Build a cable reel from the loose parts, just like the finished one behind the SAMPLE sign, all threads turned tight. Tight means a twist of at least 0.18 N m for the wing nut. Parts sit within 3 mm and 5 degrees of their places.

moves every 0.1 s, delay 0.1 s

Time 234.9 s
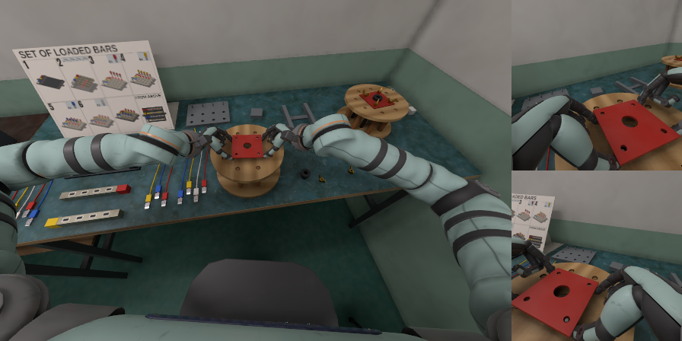C556 R507591335436577496493500600035t513507604i513572606m505537561e603576285 L482591333564576504507500400035t512493604i512428605m506463561e385554285 E503549

Rt500497500i500502500m500500501 Lt500503500i500498500
R500500498i500502500 L499499498t500504500i500497500m500500502
R501500498t499495500 L498499498
R502500499 L498499498t499504500i500498500
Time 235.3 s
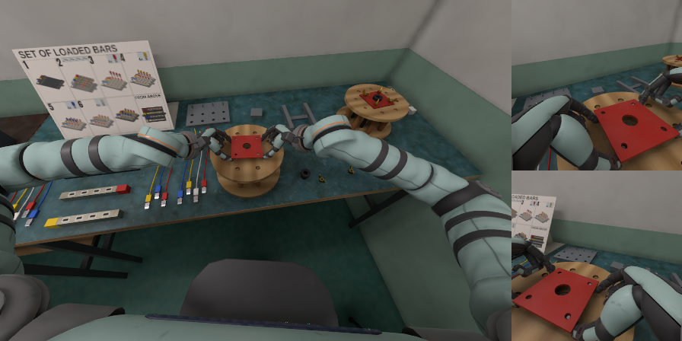C556 R507591335436577495492500600037t514506604i513575606m505537562e603576284 L481591333564576505508500400037t513494604i513426605m506463562e384554284 E503549

R504500499t499496500 L497499499i500498500
R506498499t498496500 L495497499t499503500
R506489499 L495488498
R505480499 L496480498t499500500
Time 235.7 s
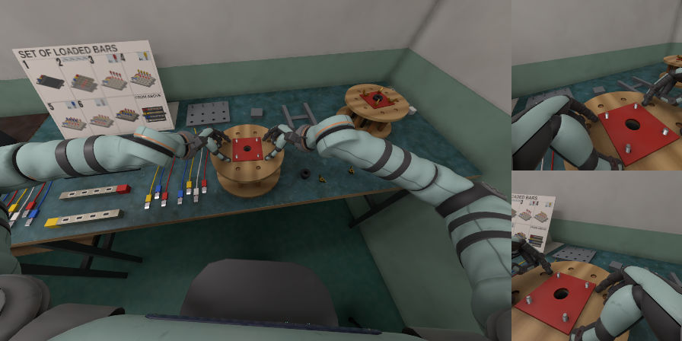C556 R509591334436577495492500600041t513502605i513576606m505537562e605576284 L480590332564576505508500400041t513498604i513424605m506463563e383553283 E503549

R503479499t500501500 L498479499t500499500i500501500
R502482499t501502500 L499482499
R501490499 L500489499
L500496499
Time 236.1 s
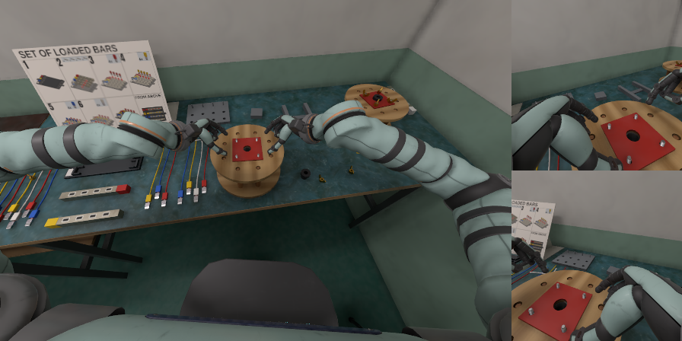C556 R510583335436577495492500600041t513502604i513576606m505537562e606570285 L479583332564576505508500400041t512497604i513425605m506463563e382548282 E503549

Rt500501500
R500498499
hold
Lt500501500i501498500m499500503
Lt500505500i503493500m499497518
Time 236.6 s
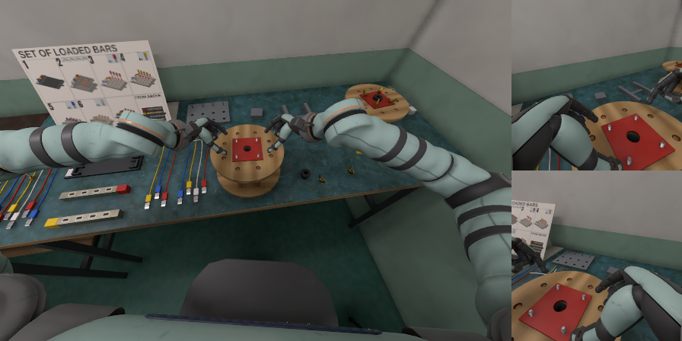C556 R510583334436577495492500600040t513503604i513576606m505537562e606570285 L479583332564576505508500400041t513497604i513425605m506463563e382547282 E503549

Lt500510500i505489500m499478536
Lt500512499i505491500m500456539
Li505493499m501452526
Lm501468508
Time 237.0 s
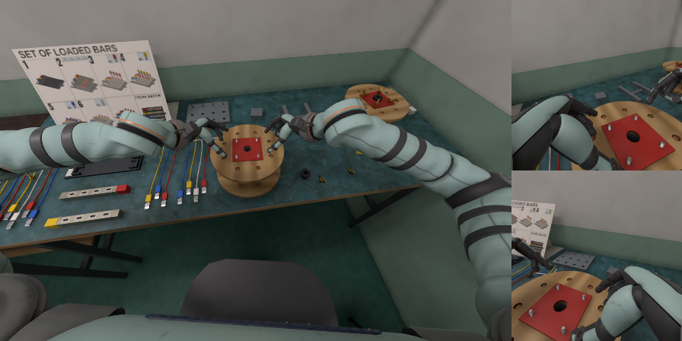C556 R510583335436577495492500600040t513503604i513576606m505537562e606570285 L479583332564576505508500400070t512508604i518414605m504437603e382547282 E503549

Lm501482499
Lm500492499
hold
hold
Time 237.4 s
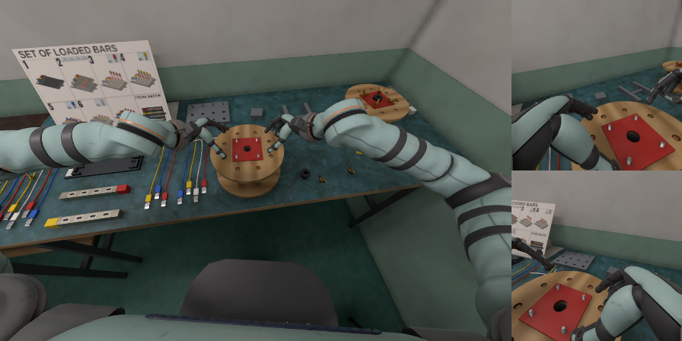C556 R510583334436577495492500600040t513503604i513576606m505537562e606570285 L479583332564576505508500400081t512510603i520411604m505411605e382547282 E503549

Rt500498500i501503500m500500507
Rt500493500i504508500m499505523
Rt500489499i505510500m499527539
Rt500488499i505509499m500546536
Ri504506499m501544521
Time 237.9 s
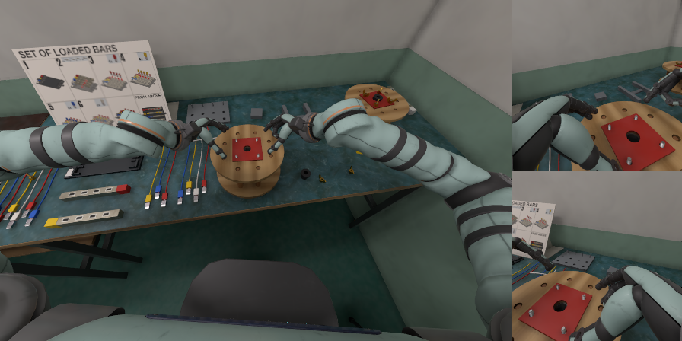C556 R510583335436577495492500600051t513498604i516583606m504540584e606570285 L479583332564576505508500400081t512510603i520411604m505410605e382547282 E503549

Rm501532505
Rm501516500
hold
hold
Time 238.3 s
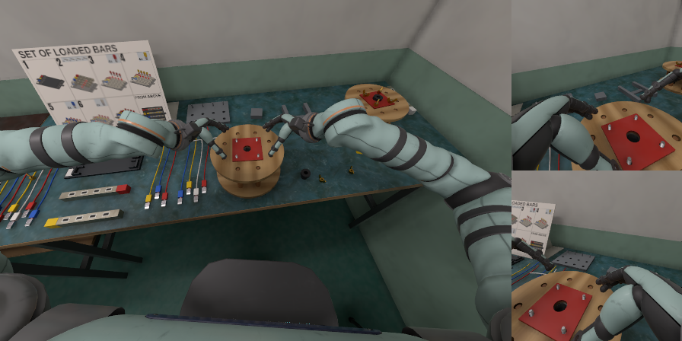C556 R510583335436577495492500600080t513490603i520589604m505587605e606570285 L479583332564576505508500400081t512510603i520411604m505410605e382547282 E503549

R501490499 L504494499500501502500t500492501i500504501m500505500
R501479499 L511491498500504504500t500486501i500510501m500510500
R500462499 L527493497500511508500t500485501i500512501m500512500
R501447499 L543495497501517513500t500488500i500511500m500512500
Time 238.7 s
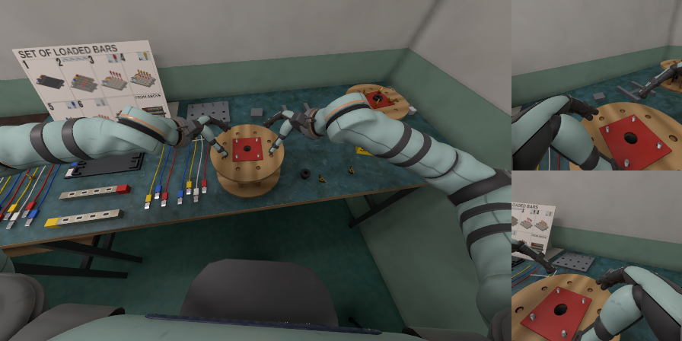C556 R510579335436577495492500600080t513490603i520589604m506590605e606567287 L481581332562578503505500400076t513504605i520416606m505414605e384546284 E503549

R505439500500499497500 L555497496503522517500t500496500i500510500m500512500e551491545
R512438502501498492500 L562497495504525518500t500495500i500504500m500505500
R524445505503495483500 L564497494505526518500i500503500m500505500
R536455507504491475500 L565497492507526518500t500499500i500499500m501500500
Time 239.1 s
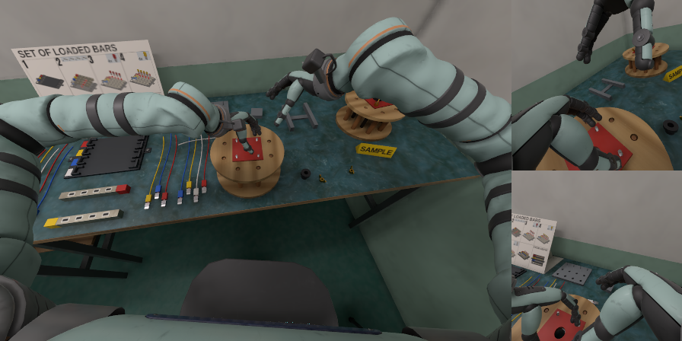C556 R512554335441580495491500600080t513489603i520589604m506590605e606547291 L502580330541591489473501404053t513493605i520428606m505428605e404542302 E503549

R542464508505490470500 L564497492510526517500t500496500i500501500m500503500
R543472508506490469500 L562500492512525516500t500499500
R536480507506492474500e498480497 L554510493511522513500i500500499m500501500
R528488506505494480500 L543522494509518509500t500495499i500503499m500503499
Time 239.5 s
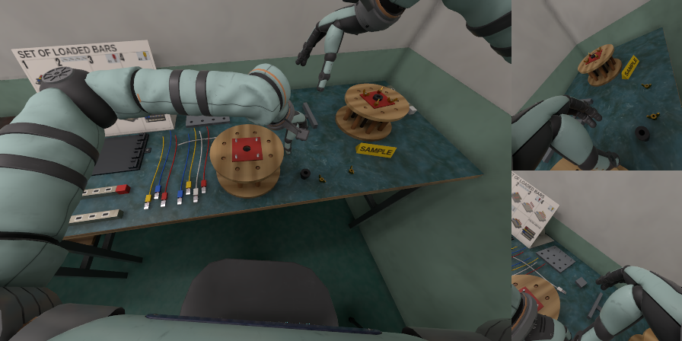C556 R530539339480598496477499597080t513489603i520589604m506590605e606527289 L529581328510599492438500421048t513490605i520429606m505430605e435537312 E503549

R515497504503496487500 L525536497506511505500t500501500i500499500m500501500
R504503501 L509544499503504501500t500501500i500502500
R499503499 L501536499
R498501499 L499523499501500499500t500501500
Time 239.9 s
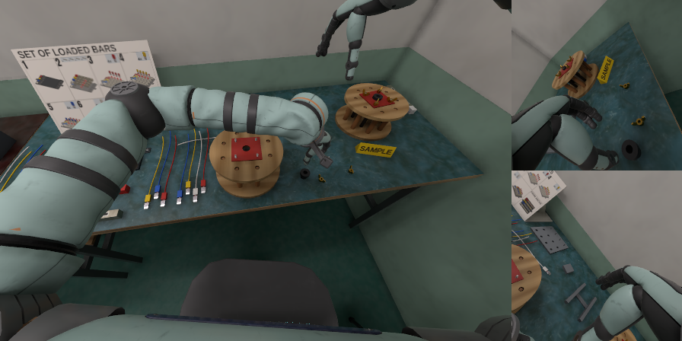C556 R539537341500600500470500595080t513489603i520589604m506590605e606524288 L541596327499600500425499434046t513489604i520429605m505431605e449545312 E503549

L498510499
hold
hold
hold
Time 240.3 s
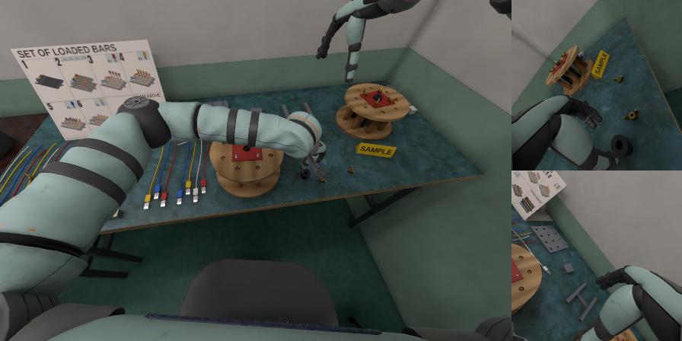C556 R539538341500600500471500596080t513489603i520589604m506590605e606525288 L541602326500600500425500434046t513490605i520431605m505431605e450550312 E503549

L499499499
hold
R498498499
L499498499
R498499499
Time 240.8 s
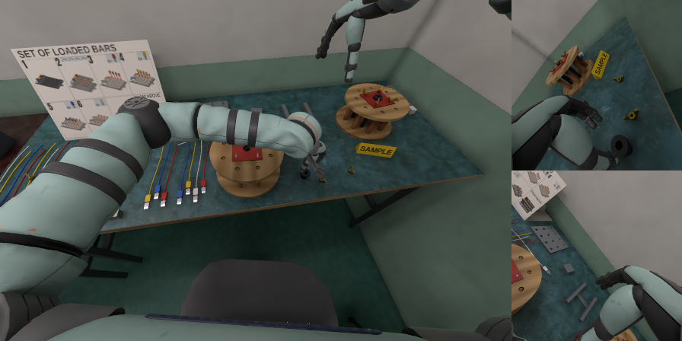C556 R539538341500600500471500596080t513489603i520589604m506590605e606525288 L541602326500600500425500434046t513490605i520431605m505431605e449550312 E503549

hold
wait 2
L499504499
L498510499
L497517499
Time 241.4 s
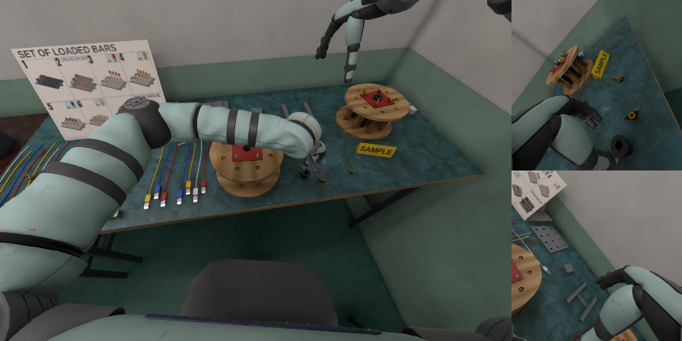C556 R539538342500600500471500596080t513489603i520589604m506590605e606525288 L541603327500600500425500434046t513490605i520431605m505431605e450550312 E503549

L497521499
L498518499
L499512499
R499498498 L499506499
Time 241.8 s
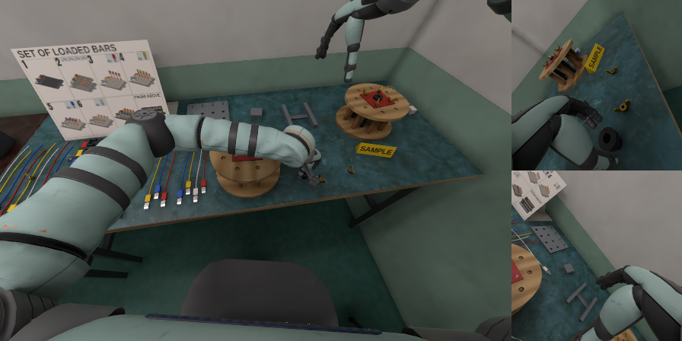C556 R539538342500600500471500596080t513489603i520589604m506590605e606525288 L541611327500600500425500434046t513490605i520431605m505431605e449556311 E503549

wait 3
L499498499
hold
L498498499
hold
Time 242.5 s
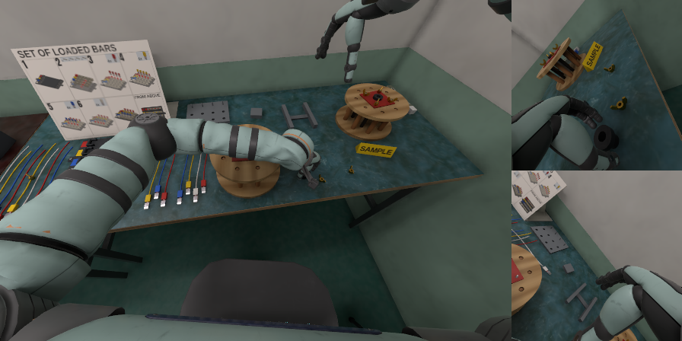C556 R539538341500600500471500596080t513489603i520589604m506590605e606525288 L541613327500600500425500434046t513490605i520431605m505431605e449557311 E503549

L498498499
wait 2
Lt500497500i500503500m500503500
Lt500495500i500505500m500505500
Li500505500m500505500
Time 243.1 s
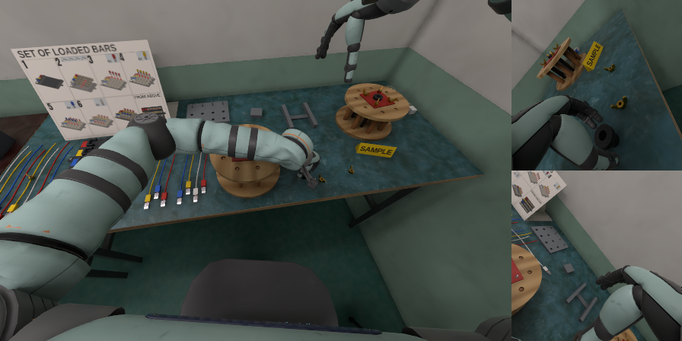C556 R539538341500600500471500596080t513489603i520589604m506590605e606525288 L541613327500600500425500434044t513489605i520432605m505433605e449557311 E503549

Lt500495500i500505500m500505500
Lt500496500i500505500m500505500
Lt500496500i500505500m500505500
Lt500496500i500504500m500505500
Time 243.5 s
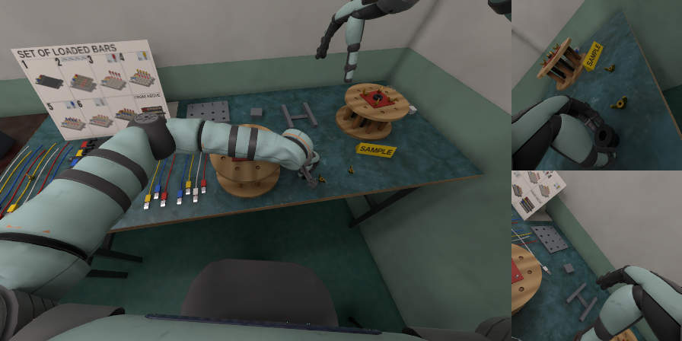C556 R539538341500600500471500596080t513489603i520589604m506590605e606525288 L541613327500600500425500434032t513484605i520439605m505439605e449557311 E503549

Lt500496500i500504500m500505500
Lt500495500i500504500m500505500
Lt500501500i500505500m500501500
Lt500493498i500502499m500503498
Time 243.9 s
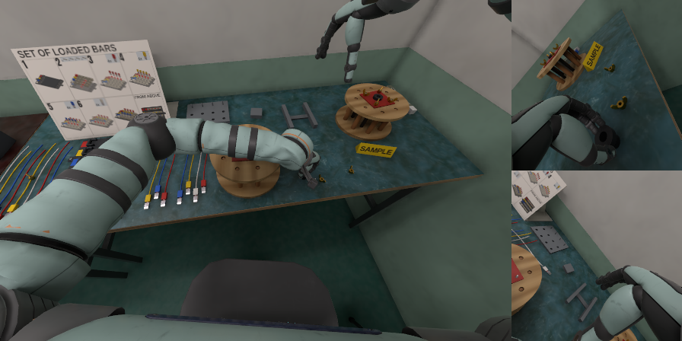C556 R539538341500600500471500596080t513489603i520589604m506590605e606525288 L541613327500600500425500434026t513482605i520442605m505443606e449557311 E503549

Lt501485496i499505498m500506497
L499498499t502478494i499507498m500508497
L499491499t502481495m500508497
L499481499i499509498m500509497
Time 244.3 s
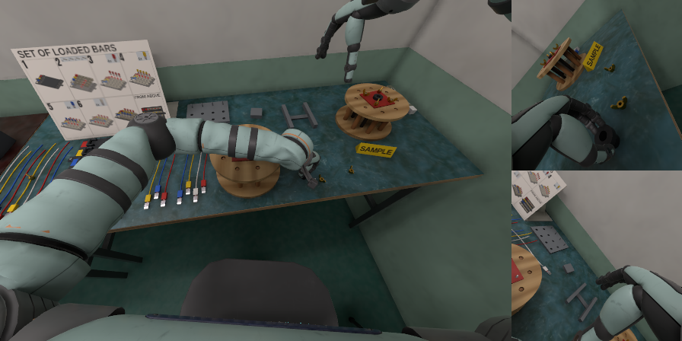C556 R539538341500600500471500596080t513489603i520589604m506590605e606525288 L541613327500600500425500434024t513479604i520442605m505443605e449557311 E503549

L499466499
L499451499
L494444499499501500500
L488444500499503500500
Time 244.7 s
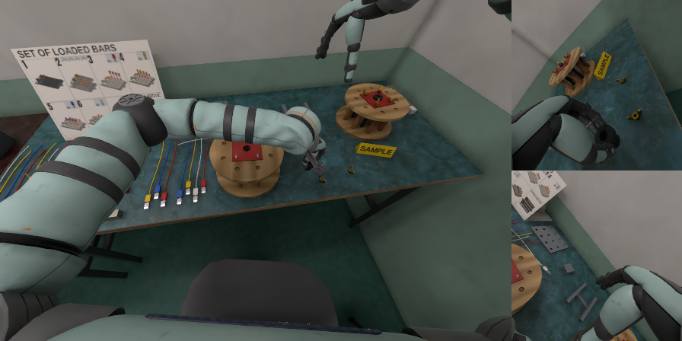C556 R539538341500600500471500596080t513489603i520589604m506590605e606525288 L540596327500600500425500434023t513479604i521443605m505444605e448549312 E503549

L473455503500507500500
L457469507500510500500
R497498499500500499500 L445483509500513500500
L439493509500515500500
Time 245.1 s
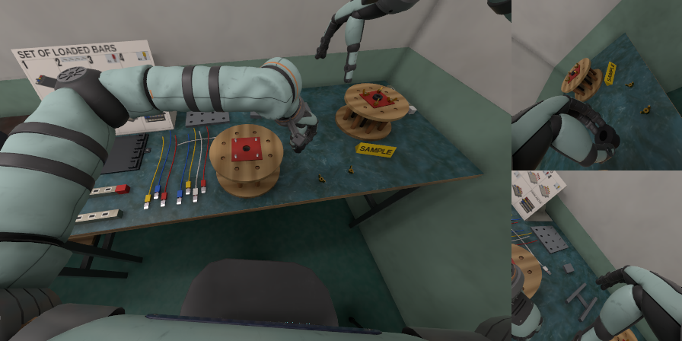C556 R539538341500600500471500596080t513489603i520589604m506590605e606525288 L526579329500600500418500443023t513479604i521443605m505444605e435538312 E503549

L437497509500515500500
L440498509499515501500
L450501508499512501500
L463505506500509501500
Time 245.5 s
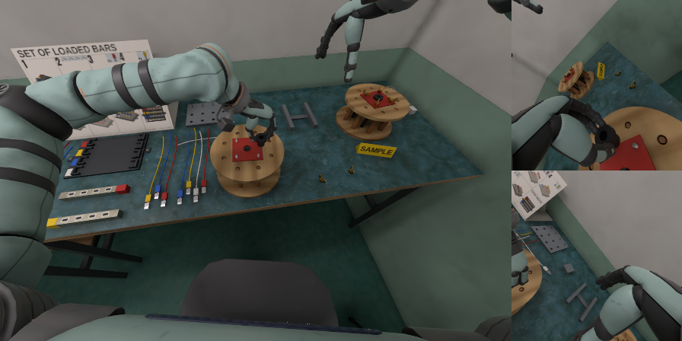C556 R539538341500600500471500596080t513489603i520589604m506590605e607525288 L501578333500600500407501463023t513479604i521443605m505444605e411540306 E503549

R501499499 L480509503500505501500
L493511500
L499507499
hold
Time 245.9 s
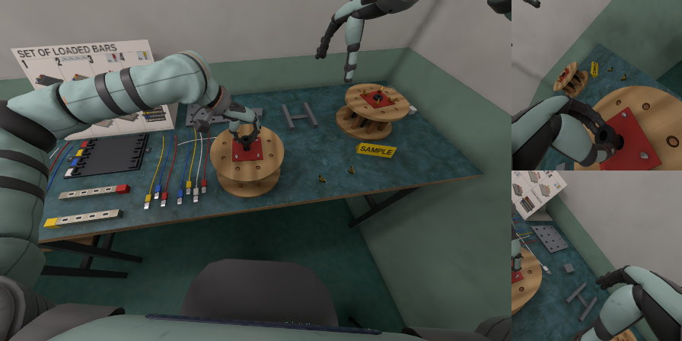C556 R539538341500600500471500596080t513489603i520589604m506590605e606525288 L493583334500600500405500469023t513479604i521443605m505444605e403544301 E503549

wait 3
L500499499
hold
hold
L500499499
hold
hold
L499500498501500495500
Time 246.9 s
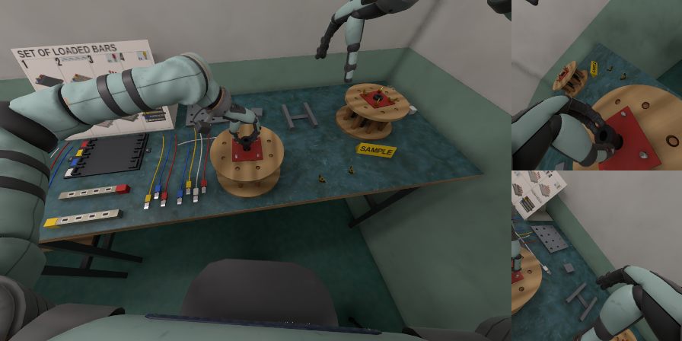C556 R539538341500600500471500596080t513489603i520589604m506590605e606525288 L493583335500600500405500469023t513479604i521443605m505444605e403544301 E503549

L498501498502500491500
L498501498503500490500
L498501498503500491500
L499502498502500494500
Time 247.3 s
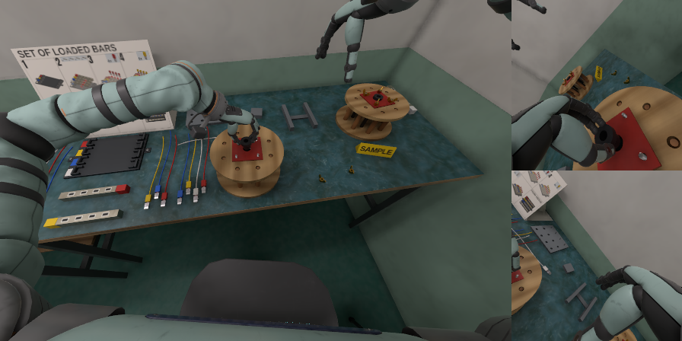C556 R539538341500600500471500596080t513489603i520589604m506590605e606525288 L493584334510599503406511469023t513479604i521443605m505444605e399548299 E503549

L499502499
L500502499
L500501499
L498500498
